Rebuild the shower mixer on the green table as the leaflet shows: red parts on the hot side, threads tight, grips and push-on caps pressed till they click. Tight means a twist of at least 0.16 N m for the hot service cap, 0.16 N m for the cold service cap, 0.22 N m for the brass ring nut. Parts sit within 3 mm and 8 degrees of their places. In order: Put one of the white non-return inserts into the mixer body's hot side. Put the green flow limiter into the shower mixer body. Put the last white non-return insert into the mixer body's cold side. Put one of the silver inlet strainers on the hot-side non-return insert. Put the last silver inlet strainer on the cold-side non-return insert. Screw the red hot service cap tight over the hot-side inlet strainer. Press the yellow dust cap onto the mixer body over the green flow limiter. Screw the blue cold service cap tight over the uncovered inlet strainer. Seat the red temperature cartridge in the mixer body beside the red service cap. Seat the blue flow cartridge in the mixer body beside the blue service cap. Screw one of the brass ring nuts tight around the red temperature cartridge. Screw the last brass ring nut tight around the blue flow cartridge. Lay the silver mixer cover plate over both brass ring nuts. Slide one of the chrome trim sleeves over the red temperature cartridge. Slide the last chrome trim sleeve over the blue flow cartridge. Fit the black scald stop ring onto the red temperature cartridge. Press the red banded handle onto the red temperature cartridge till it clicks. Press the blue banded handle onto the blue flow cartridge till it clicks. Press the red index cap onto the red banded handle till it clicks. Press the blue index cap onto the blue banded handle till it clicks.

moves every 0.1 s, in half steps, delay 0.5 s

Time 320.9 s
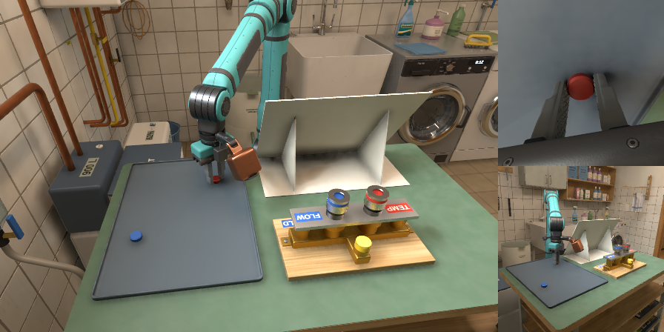C535 R476638428500600500576500565027

R507482492
R516466477
R534452448500496500500
R552448426500492500500
R565448409500486500500
R573446407500484500500
R578446411499482498500
R586444418499480498500
R591446426499480498500
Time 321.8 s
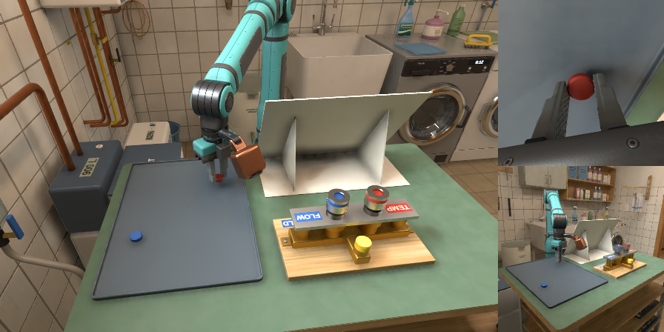C535 R479633422500600500575500566027

R597444432499480498500
R601446439499480498500
R607444445499480498500
R612446454500480500500
R613446460500480500500
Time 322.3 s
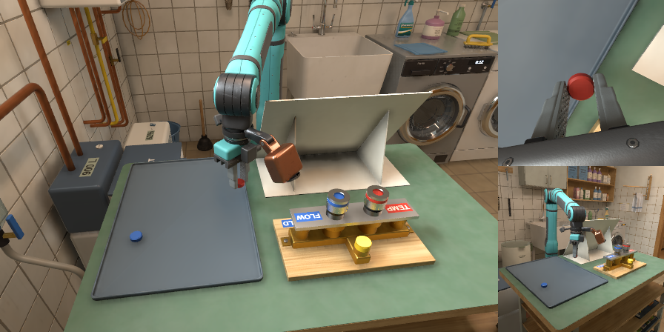C535 R494623404500600500567500574027

R614448466499480498500
R615448468499480498500
R617446471499480498500
R617448471500480500500
R618450473500480500500
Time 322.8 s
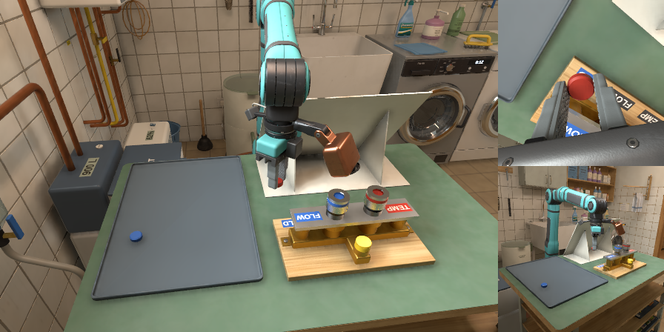C535 R516611390500600500555500583027

R617454474499482498500
R614476473501484497500
R606502475501490497500
R578530483
R543540491499498498500
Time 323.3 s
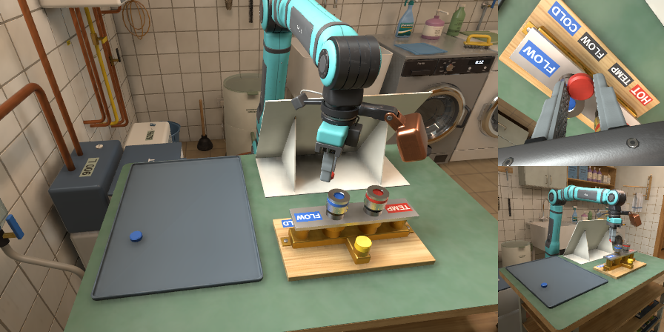C535 R544599382499600500540501592027

R513530499
hold
hold
hold
R497504502
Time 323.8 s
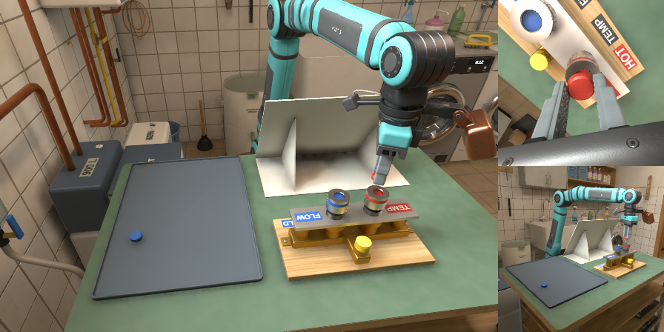C535 R567598376499600500532500595027

R497508502
R498512501
R499514503
R499512503
R499510503
R498512501
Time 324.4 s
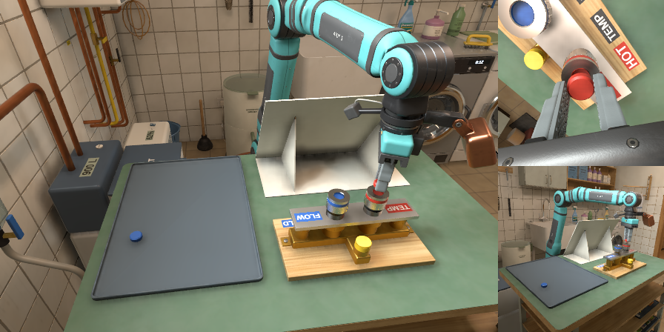C535 R567601376500600500532500595027

R498516501
R498514501
R498514501501500502500
hold
hold
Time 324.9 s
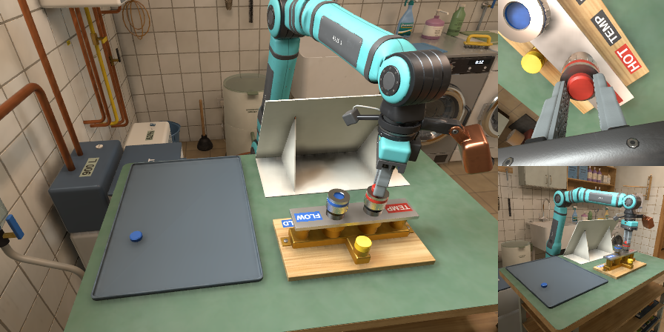C535 R567604376500600500532500595027

R499504503
R499496503
R499494503
hold
hold
